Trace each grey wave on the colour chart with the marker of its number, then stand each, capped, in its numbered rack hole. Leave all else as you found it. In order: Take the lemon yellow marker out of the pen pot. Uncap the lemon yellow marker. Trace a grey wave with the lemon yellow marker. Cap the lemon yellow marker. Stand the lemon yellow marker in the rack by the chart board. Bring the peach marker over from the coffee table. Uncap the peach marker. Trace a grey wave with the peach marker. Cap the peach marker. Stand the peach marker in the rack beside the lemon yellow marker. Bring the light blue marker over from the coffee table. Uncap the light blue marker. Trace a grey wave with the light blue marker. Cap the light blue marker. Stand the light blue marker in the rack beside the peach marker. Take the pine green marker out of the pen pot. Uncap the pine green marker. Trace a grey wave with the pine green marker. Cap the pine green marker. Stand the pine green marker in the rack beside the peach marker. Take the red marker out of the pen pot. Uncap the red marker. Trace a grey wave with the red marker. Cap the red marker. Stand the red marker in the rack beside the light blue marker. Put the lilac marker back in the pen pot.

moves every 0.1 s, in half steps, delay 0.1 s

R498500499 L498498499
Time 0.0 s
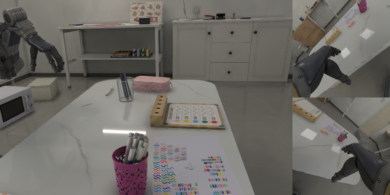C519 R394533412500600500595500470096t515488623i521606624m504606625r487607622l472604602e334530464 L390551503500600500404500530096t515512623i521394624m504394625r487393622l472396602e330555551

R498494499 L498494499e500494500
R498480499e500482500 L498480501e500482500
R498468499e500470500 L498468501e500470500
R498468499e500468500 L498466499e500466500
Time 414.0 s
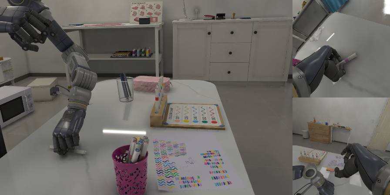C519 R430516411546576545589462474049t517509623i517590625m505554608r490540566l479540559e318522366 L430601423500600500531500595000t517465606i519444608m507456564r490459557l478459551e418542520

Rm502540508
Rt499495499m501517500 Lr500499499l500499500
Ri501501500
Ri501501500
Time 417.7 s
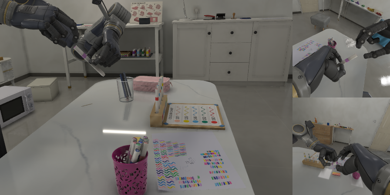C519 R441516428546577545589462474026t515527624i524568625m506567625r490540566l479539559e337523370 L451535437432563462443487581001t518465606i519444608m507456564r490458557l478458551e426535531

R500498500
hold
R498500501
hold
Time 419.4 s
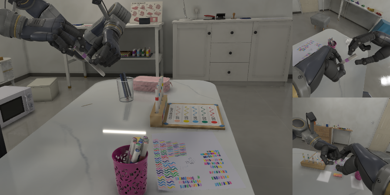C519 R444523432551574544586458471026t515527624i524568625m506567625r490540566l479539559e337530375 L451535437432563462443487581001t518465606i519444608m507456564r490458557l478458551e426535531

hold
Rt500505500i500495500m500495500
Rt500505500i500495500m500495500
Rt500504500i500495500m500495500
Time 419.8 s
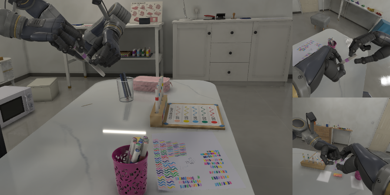C519 R444523432551574544586458471016t515532624i524562625m506562625r490540566l479539559e337530375 L451535437432563462443487581001t518465606i519444608m507456564r490458557l478458551e426535531

Rt500504500i500495500m500495500
Rt500505500i500495500m500495500
Ri500495500m500495500
Rt499500500m500500499
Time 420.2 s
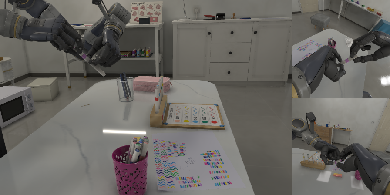C519 R444523432551574544586458471007t515535625i524557626m507557626r490540566l479539559e337530375 L451535437432563462443487581001t517465606i519444608m507456564r490458557l478458551e426535531

Rt500505498i499498499m500498499r500500499
Rt501511496i499497498m499496498r500500497l500500498
Rt501512496m499495498
Rt501508498r500500497l501500497
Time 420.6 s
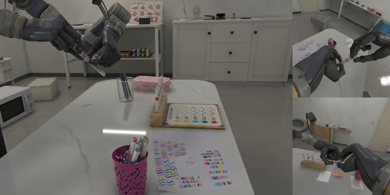C519 R444523432551574544586458471005t515536624i524556626m506556626r490540565l479540559e337530375 L451535437432563462443487581001t517466606i519444608m507456564r490458557l478458551e426535531

Rm500496498r500500497
Rr500500497l501500498
Rt501508497r500500497l500500498
hold
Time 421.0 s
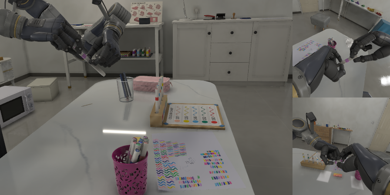C519 R444523432551574544586458471005t515537624i524556625m506556625r490540562l479540556e337530375 L451535437432563462443487581001t517466606i519444608m507456564r490458557l478458551e426535531

Ri499496499r500500497l500500498
Rl500501498
Rt501509498m500495498r500501498l500501498 B502501500
Rt501509497i498495498r500501498l500501498 B511504500
B525508500
Rr500501499l500501499 B538512500
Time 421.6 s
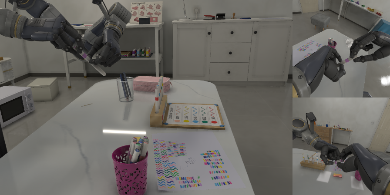C519 R445522431551574544586457471004t515537624i524556625m506556625r490540558l479541552e339530375 L452534436433563462443488581001t517466606i519444608m507456564r490458557l478458551e427535530

Rt501510497 B545514500
Rr499502499 B547515500
B542514500
Lt502496499l501501501 B532510500
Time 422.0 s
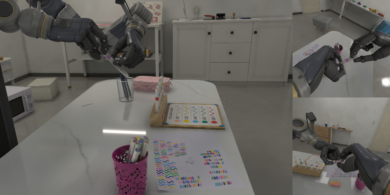C519 R462523427551574544586458471005t515537624i523556625m506556625r490541557l478542551e358530370 L469535432432563462443487581001t517466606i519444608m507456564r490458557l478458551e446535526

B519506500
hold
hold
hold
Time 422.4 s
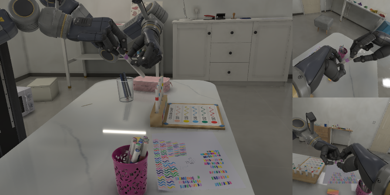C519 R475523424551574544586458471004t515537624i523556625m506556625r490542556l478542551e368530368 L482535429432563462443487581001t518465606i519444608m507456564r490458557l479459552e456535523

hold
hold
hold
hold
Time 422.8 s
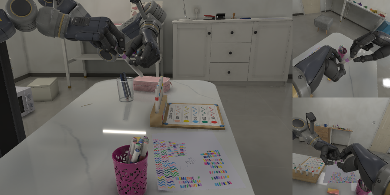C519 R474523424551574544586458471004t515537624i523556625m506556625r490542556l478542551e367530368 L481535429432563462443487581001t518465606i519444608m507456564r490458557l479459552e456535523

hold
Lt500498499i500502499
Lt500499500i500501500
Lt500501500i500499500
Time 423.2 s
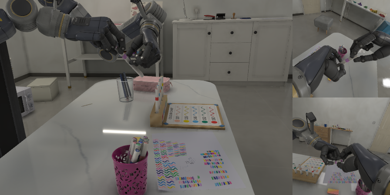C519 R474523424551574544586458471004t515537624i523556625m506556625r490542556l478542551e367530368 L481535429432563462443487581001t518465606i519444608m507456564r490458557l479459552e456535523

Lt500503500i500497499
Lt501504499i500496499
Lt500506500i499492500m500500502r500501501l500500501
Lt500505501i499492500m500501505r500500502
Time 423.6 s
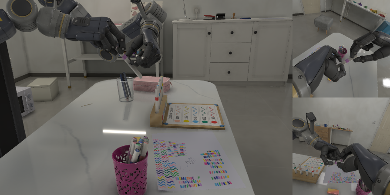C519 R474523424551574544586458471004t515537624i523556625m506556625r490542556l478542551e367530368 L481535429432563462443487581004t518468606i519442608m507456564r490458557l479459552e456535523

Lt499503500i499494500m500501507r500503504l500502505
Rt500510497 Lm500501507r500501506
Lm500500505l500500503
Rt499510497i499494498 L501496502t500501500i500499500r500499503l500500503
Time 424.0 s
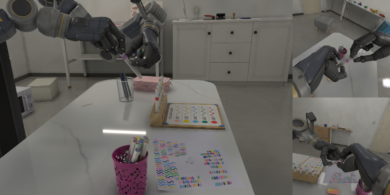C519 R474523424551574544586458471004t516537624i523557625m506555625r490542556l478542551e367530368 L481535429432563462443487581013t518473606i518433608m507457571r490460562l478461556e456535523

L507490504m500499502r500500502
L515484511
R499500498498498501500 L522476515r500501501l501500501
R502502491495494503500 L530472521r500500501
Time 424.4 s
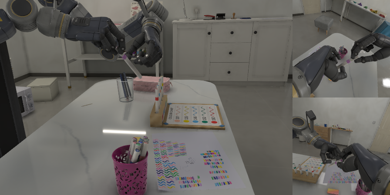C519 R474523424551574544586458471004t515537624i524557625m506555625r490542556l478542551e367530368 L483533430432563462443487581015t517474606i518432608m507456574r490459565l478461559e457534523

R505504480487488507500 L534474528
R510508468480480511500 L532482535
R514512457473474517500 L526490535
R516512450470470518500 L515498527
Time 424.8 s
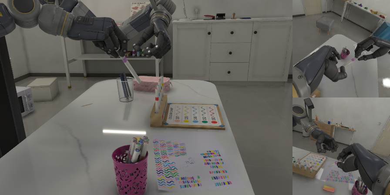C519 R475524420542581541591461484004t515537624i524557625m506555625r490542556l478542551e369521361 L490528436432563462443488581015t517474606i518432608m507456574r490460566l479461559e461530525

R517512448468468519500 L505498513
R517512448468468521500 L499498504
R516512450468468521500
R516512450468466519500
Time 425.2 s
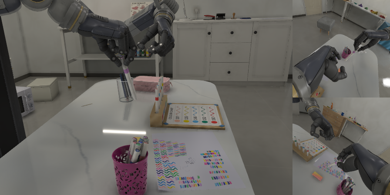C519 R479528408521594527596475513004t515537624i524557625m506555625r490542556l478542551e375500353 L493528440432563462443487581015t517474606i518432608m507456574r490460566l479461559e461529526

R516514450466466519500
R515514453468468519500
R513516455470470518500
R510522460473474515500
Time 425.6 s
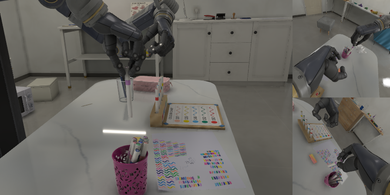C519 R482532396502600505591496541004t515537624i524557625m506555625r490542556l478542551e385492356 L493528440432563462443487581015t517474606i518432608m507456574r490460566l479461560e461529526

R505532472482482511500e527490516
R500534484489490505500
R498526492
R497516497
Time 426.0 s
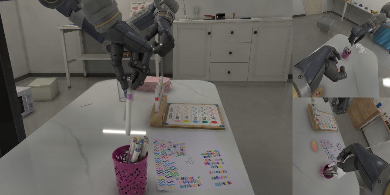C519 R484538389494599491584510553004t515537624i524557625m506555625r490542556l478542551e391489359 L493528440432563462443487581015t517474606i518432608m507456574r490460566l479461559e461529526

R498506499
R498502501500500500500
hold
hold
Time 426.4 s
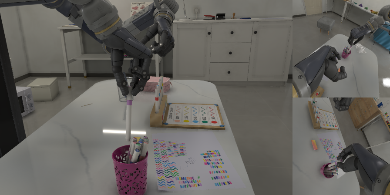C519 R484540388494599490584511554004t515537624i524557625m506555625r490542556l478542551e391491359 L493528440432563462443487581015t517474606i518432608m507456574r490460566l479461559e461529526

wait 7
R499504498 L498500499
R501512498502500501500
R503520497
R505526497502500499500
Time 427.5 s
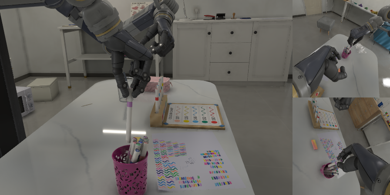C519 R484542388493599491584511554004t515537624i524557625m506555625r490542556l478542551e391492360 L492528440432563462443487581015t517474606i518432608m507456574r490460566l479461560e461529526

R501532498
R497536497
R495538495500500500500
R493540496e499516502
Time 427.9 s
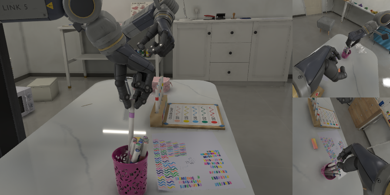C519 R485549387493599492584510554004t515537624i524557625m506555625r490542556l478542551e392496361 L493528440432563462443487581015t517474606i518432608m507456574r490460566l479461559e461529526

R493538498
R493538498
R495534497
R495530497
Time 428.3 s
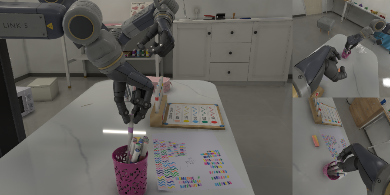C519 R484557386493599492584510554004t515537624i524557625m506555625r490542556l478542551e391500361 L493528440432563462443487581015t517474606i518432608m507456574r490460566l479461559e461529526

R495524497
R496518499
R498514499
R498514499
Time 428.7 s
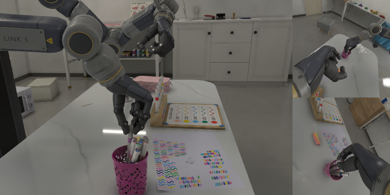C519 R483563386493599492584510554004t515537624i524557625m506555625r490542556l478542551e390503362 L493528440432563462443487581015t517474606i518432608m507456574r490460566l479461560e461529526

R498512499
R498508499
hold
hold
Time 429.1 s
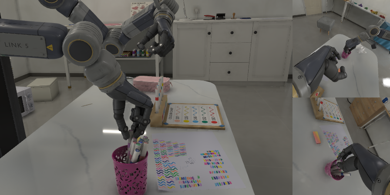C519 R483567385493599492584510554004t515537624i524557625m506555625r490542556l478542551e390505363 L493528440432563462443487581015t517474606i518432608m507456574r490460566l479461559e461529526

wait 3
Rt499505499i500497499m500498499
Rt501500500i500499500m500499500
Rt500499500i500502500m500502500
Rt500498500i499503500m500503500
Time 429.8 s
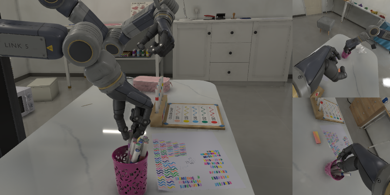C519 R483567385493599492584510554005t515536625i524557626m506555625r490542556l478542551e390505363 L492528440432563462443487581015t517474606i518432608m507456574r490460566l479461560e461529526

Rt500497500i500504500m500504500
Rt500493500i500507500m500508500r500499502l500499501
Rt500495500i500505500r501497503l500500503
Rr500499506l500499503
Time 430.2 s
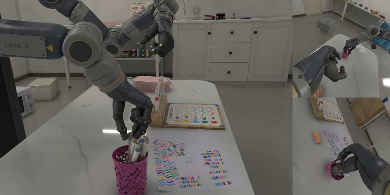C519 R483567385493599492584510554014t515533625i524562626m506560625r490542556l478541551e390505363 L492528440432563462443487581015t517474606i518432608m507456574r490460566l479461559e461529526

Rr500499504l501497504
Rr500500503l501498505
R498496501t500497500i500502500m500502500r500500502
R499490502r500500502
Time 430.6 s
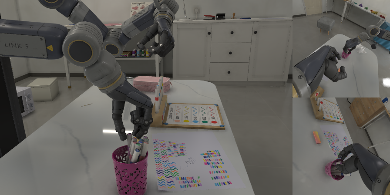C519 R483567385493599492584510554021t515529625i523565626m506565625r490540562l479539556e390505363 L492528440432563462443487581015t517474606i518432608m507456574r490460566l479461560e461529526

R499480502r500500502l500500502
R501472502r500500502e505482497
R501466504r500500502e507478496
R501460504e505478497
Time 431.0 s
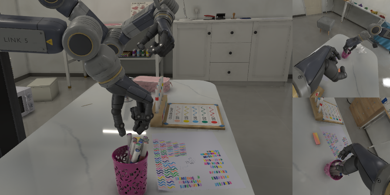C519 R483563385493599492584510554025t515527625i523566626m506567625r490540564l478539559e390503362 L492528440432563462443487581015t517474606i518432608m507456574r490460566l479461559e461529526

R501450504t500492500i500508500m500508500
R501438502i500509500
R498430501i500507500
R498422501e505462495
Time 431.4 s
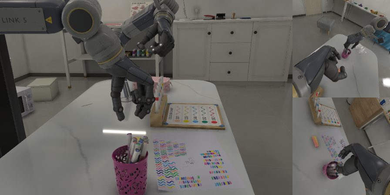C519 R484552386493599492584510554036t515521625i524572626m506573625r490540566l478539560e391497361 L493528440432563462443487581015t517474606i518432608m507456574r490460566l479461560e461529526

R498430501m500501500e507460496
R498450501
R498472501 L498498501
hold
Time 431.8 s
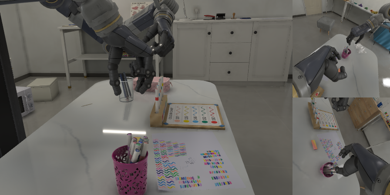C519 R484539386493599492584510554041t515519625i524575626m506575625r490540566l478539560e391490359 L492528440432563462443487581015t517474606i518432608m507456574r490460566l479461559e461529526

hold
hold
hold
hold
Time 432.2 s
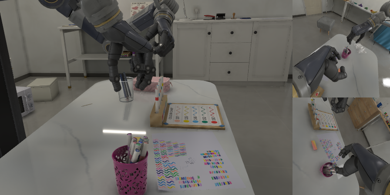C519 R484537386493599492584510554041t515519625i524575626m506575625r490540566l478539560e391489359 L492528440432563462443487581015t517474606i518432608m507456574r490460566l479461560e461529526

hold
hold
hold
hold
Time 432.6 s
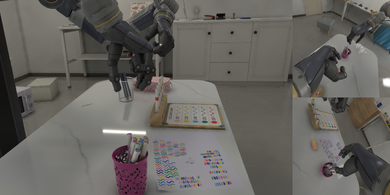C519 R484537386493599492584510554041t515519625i524575626m506575625r490540566l478539560e391489359 L492528440432563462443487581015t517474606i518432608m507456574r490460566l479461560e461529526

hold
hold
hold
hold
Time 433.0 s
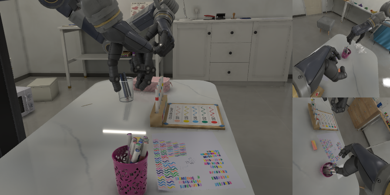C519 R484537386493599492584510554041t515519625i524575626m506575625r490540566l478539560e391489359 L492528440432563462443487581015t517474606i518432608m507456574r490460566l479461559e461529526

done
